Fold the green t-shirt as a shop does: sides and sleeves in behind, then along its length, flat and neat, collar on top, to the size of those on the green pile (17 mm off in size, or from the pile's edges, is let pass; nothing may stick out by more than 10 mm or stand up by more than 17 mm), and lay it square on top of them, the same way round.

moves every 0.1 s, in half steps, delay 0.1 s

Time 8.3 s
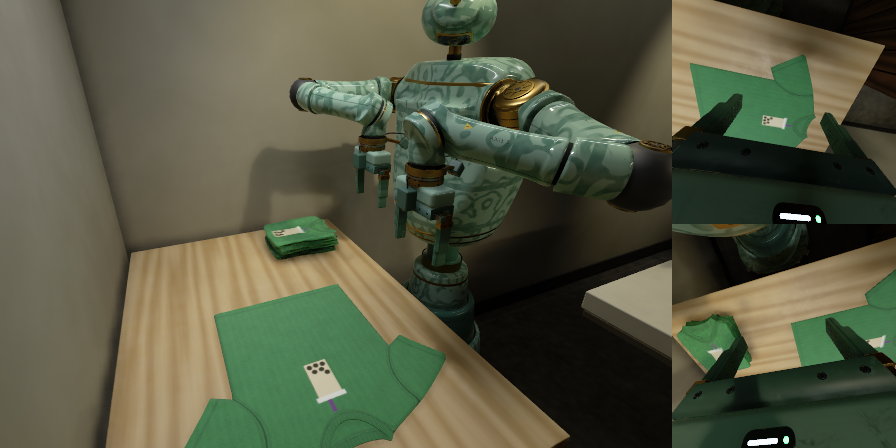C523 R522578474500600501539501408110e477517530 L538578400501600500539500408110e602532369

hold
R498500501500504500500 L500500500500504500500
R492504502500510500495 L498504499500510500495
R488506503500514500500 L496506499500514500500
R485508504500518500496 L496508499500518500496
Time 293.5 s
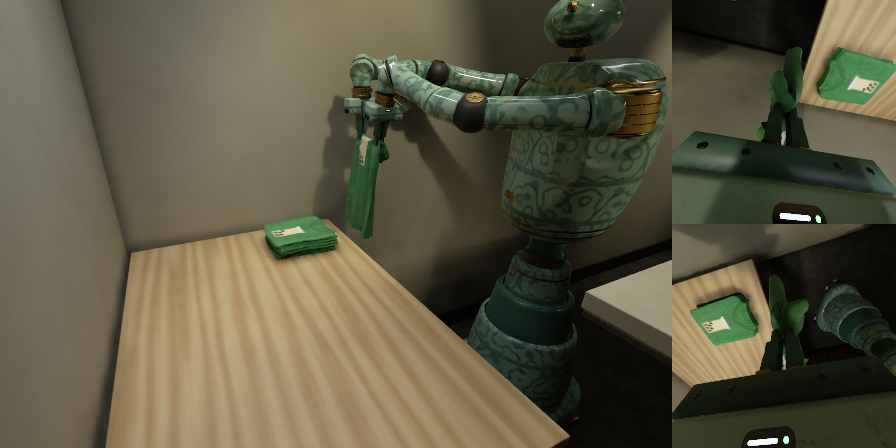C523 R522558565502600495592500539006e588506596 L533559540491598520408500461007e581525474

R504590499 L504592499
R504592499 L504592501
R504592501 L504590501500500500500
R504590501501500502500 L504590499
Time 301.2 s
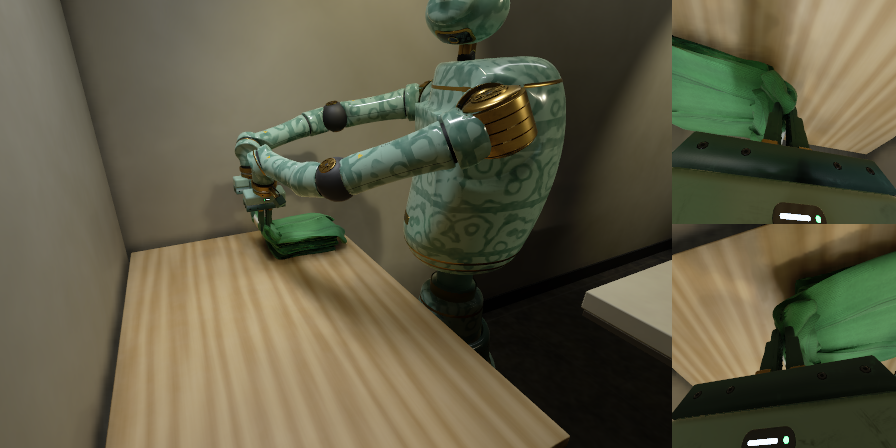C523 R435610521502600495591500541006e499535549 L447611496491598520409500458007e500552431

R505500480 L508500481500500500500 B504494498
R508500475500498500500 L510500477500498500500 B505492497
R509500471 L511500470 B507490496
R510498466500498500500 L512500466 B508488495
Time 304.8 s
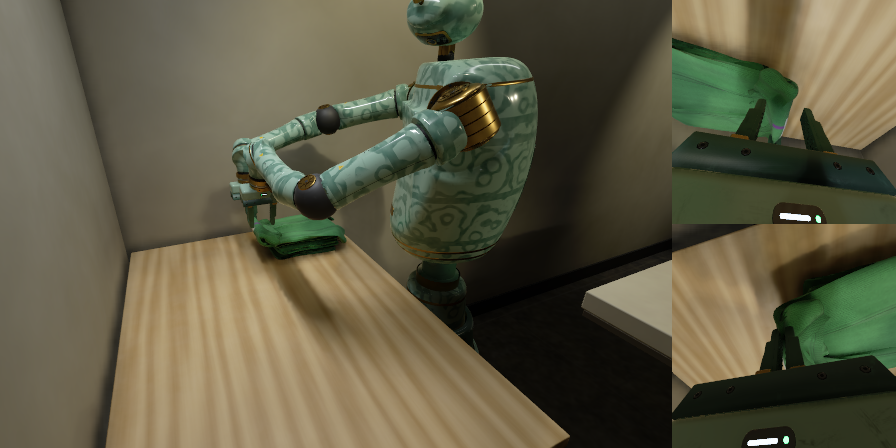C523 R432614520502600495591500541006e493538555 L446605492491597520409500459050e490558420

L519478495498510501500
L514486498498508501500
hold
hold
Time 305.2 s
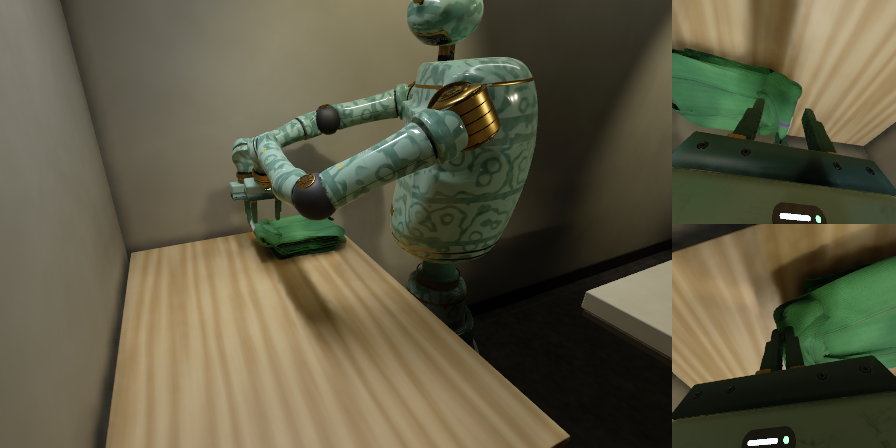C523 R432614520502600495591500541006e493538555 L449601491491598520407499463054e490557417

hold
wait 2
R499498498
hold
hold
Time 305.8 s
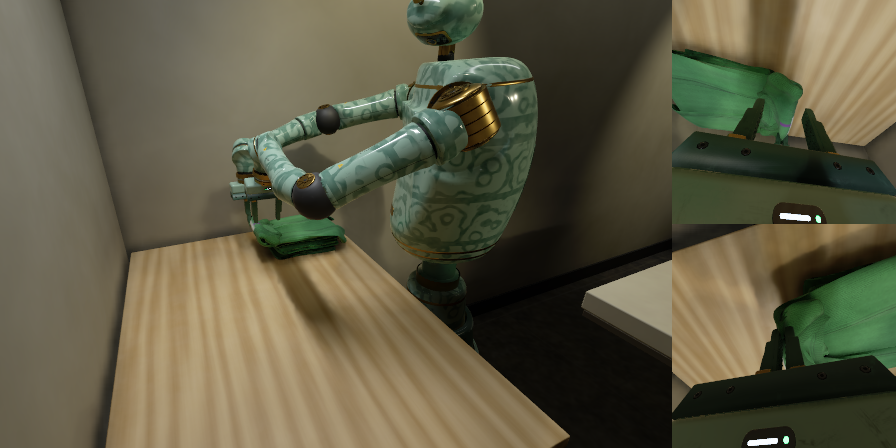C523 R432614519502600495591500541006e493538554 L449601491491598520407499463054e490556418

hold
L506496498498508501503
L512492497496514501506
L518490497494520502500
L520490499494522502503
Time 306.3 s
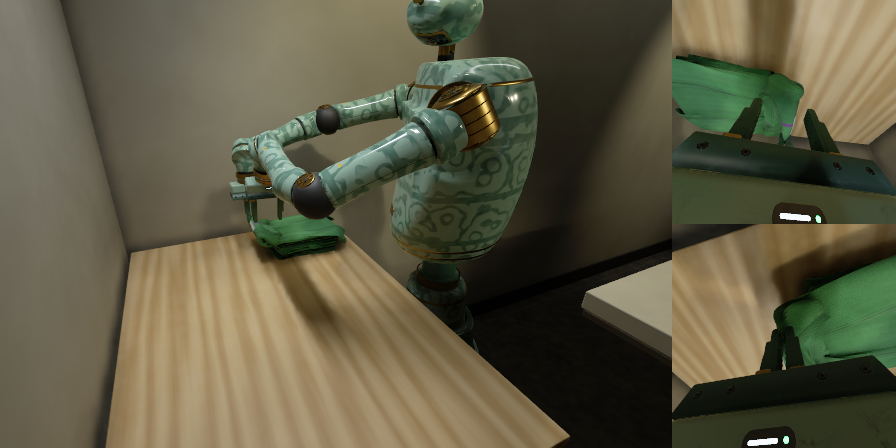C523 R432614519502600495591500541006e493538554 L451600491492598519405498469060e489556417

L523490502494524502500
L524490504495526503505
L527490508493528504500
L527490509492530502504
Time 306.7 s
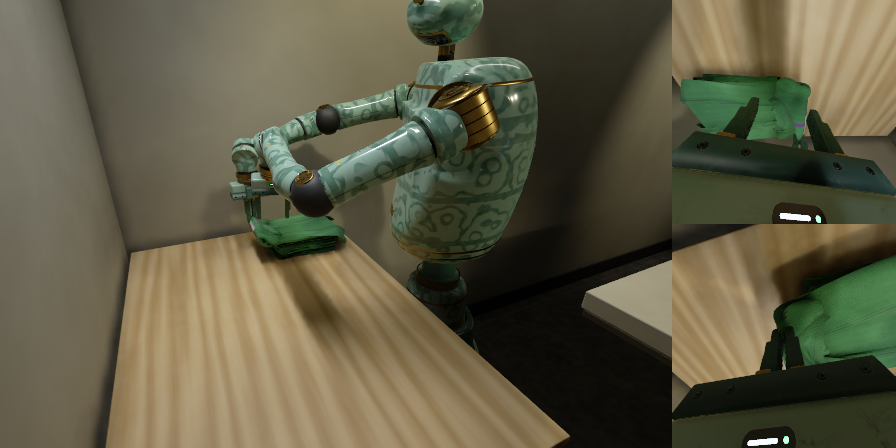C523 R432614519502600495591500541006e493538554 L455599491493598516401496484068e489555417

L531490515492532502500
L532492519490534503505
L535494522491534504500
L534494526491536504506
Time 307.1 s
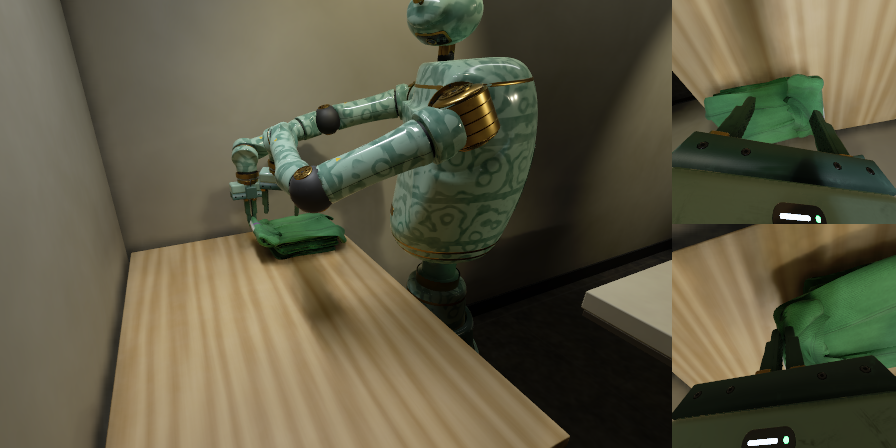C523 R432614519502600495591500541006e493538554 L461597494494599512400493507077e488553420

L535496530490536503500
L533498533490538503505
L534500535490538503500
L533500539491536504505e506502546
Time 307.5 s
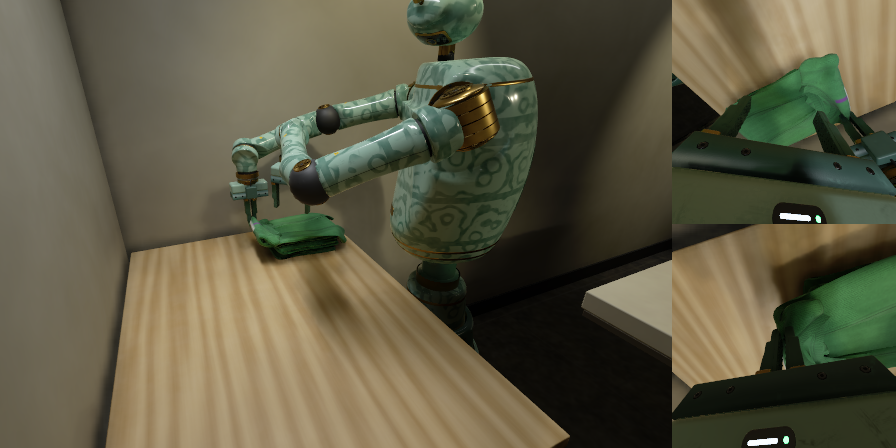C523 R432614519502600495591500541006e493538554 L468596500495600507406493534088e487552427

L531502539491536504500
L531504541491536504504
L529504542492536502500
L527504541492534502505
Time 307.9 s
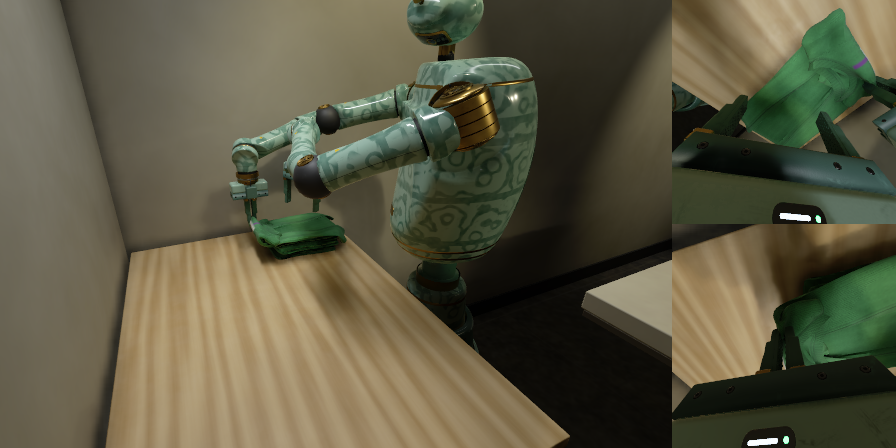C523 R432614519502600495591500541006e493538554 L474597508493600502419493558097e488552437

L525506539493532504500
L523506540493532504503
L520506538493530504500
L517506535493526504503
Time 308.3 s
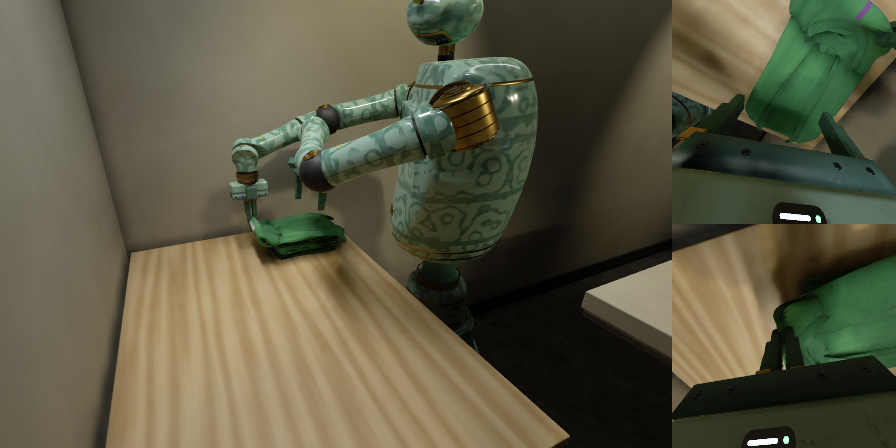C523 R432614519502600495591500541006e493538554 L479598517491600498435496576105e491551447

L514506531495524503500
L511506528497522503500
L511506526496520501500
L510506522496518501500
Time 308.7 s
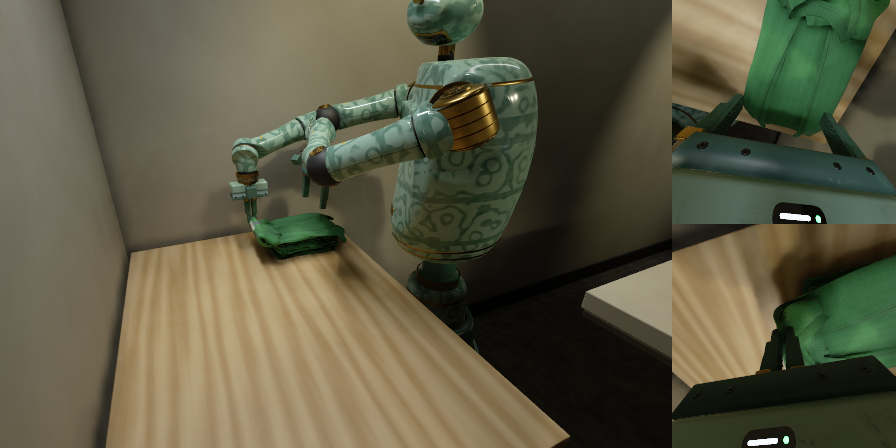C523 R432614519502600495591500541006e493538554 L482600524488599495452499588108e495551456

hold
L503500503
L502498499501500502500
hold
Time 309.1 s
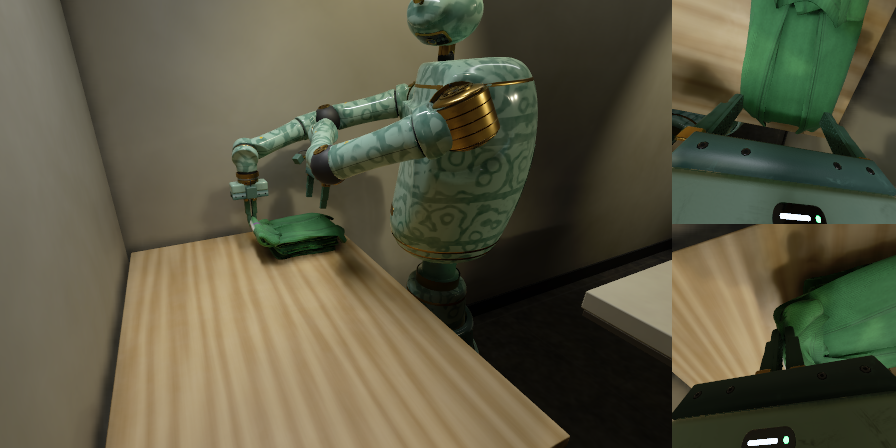C523 R432614519502600495591500541006e493538554 L483601527488599494457500590108e496551458

hold
L498512501
L498526501
L499540502
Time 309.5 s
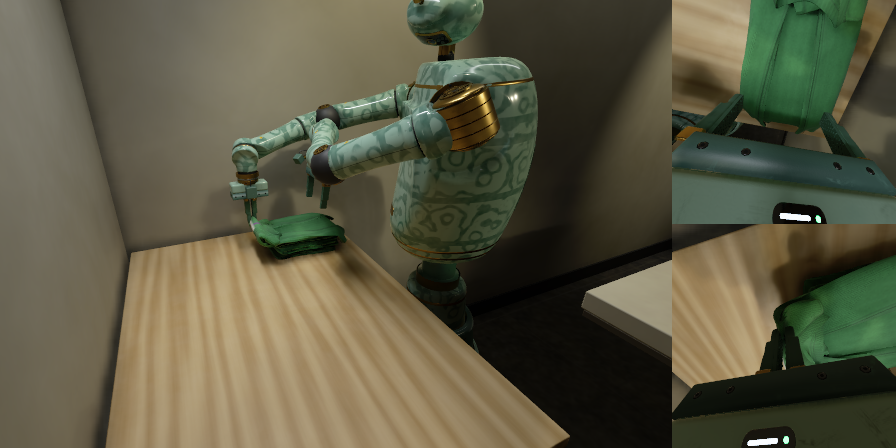C523 R432614519502600495591500541006e493538554 L483601527487599494457500590108e496552458

L499550504
L500554506
L499552504
L499544502
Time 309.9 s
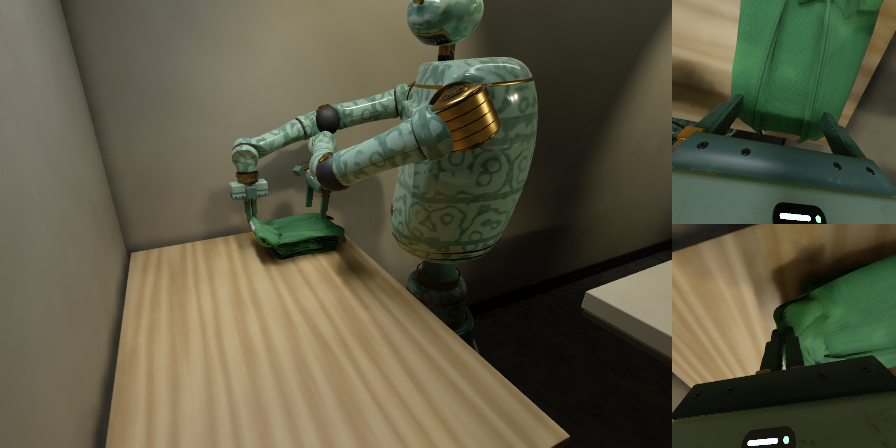C523 R432614519502600495591500541006e493538554 L482611527487599494457500590108e499556459

L501534502
L501518502
hold
hold
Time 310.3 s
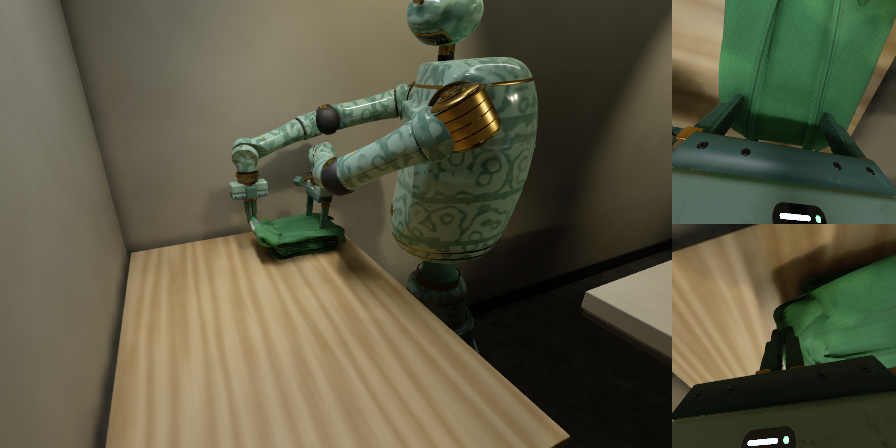C523 R432614519502600495591500541006e493538554 L482619528487599494457500590108e502559460

hold
L500500500
L500504500
L500508500
L499508498
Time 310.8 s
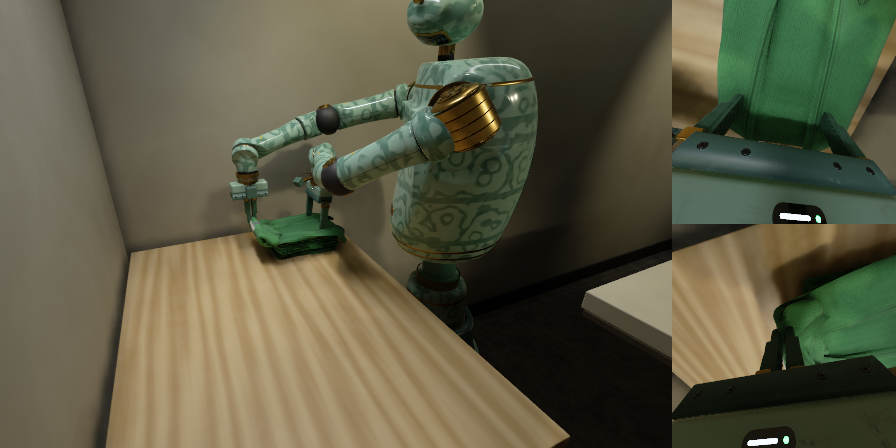C523 R432614519502600495591500541006e493538554 L482619528487599494457500590108e502559460

L499508498
L499508498
L500506500
hold
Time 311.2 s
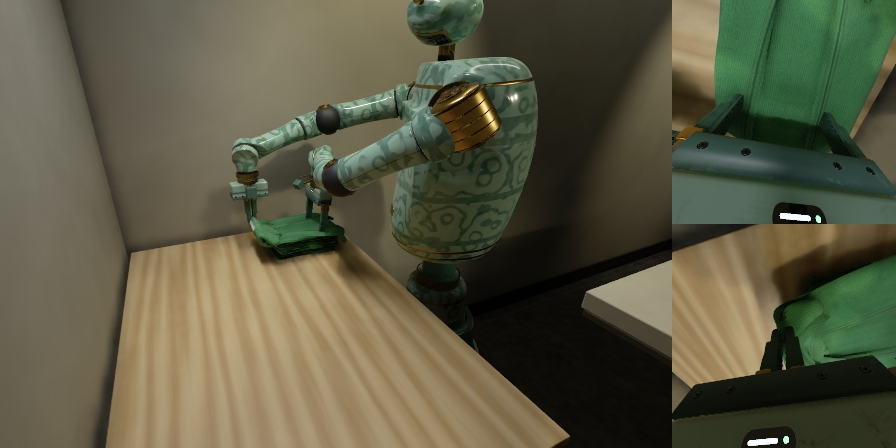C523 R432614519502600495591500541006e493538554 L482621528487599494457500590108e502560460

hold
L500502500
hold
hold
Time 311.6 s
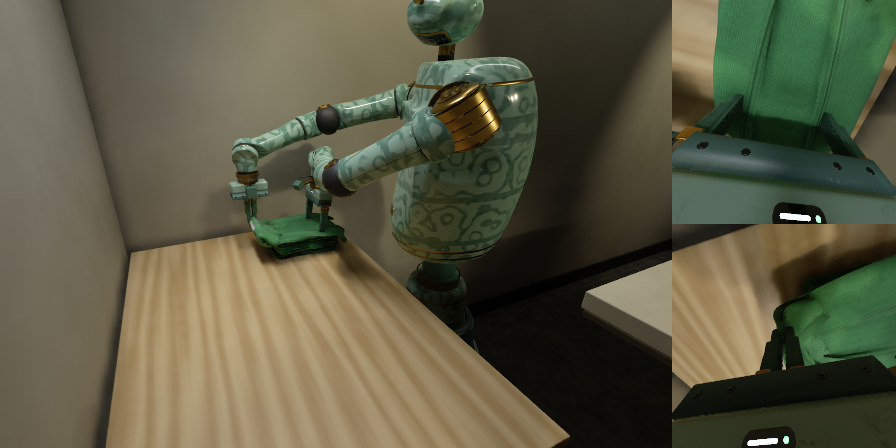C523 R432614519502600495591500541006e493538554 L482622528487599494457500590108e503560460

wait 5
L500500500500500500500
L500502500
hold
L500500500500500500497
L500500500500500500509
R500500500
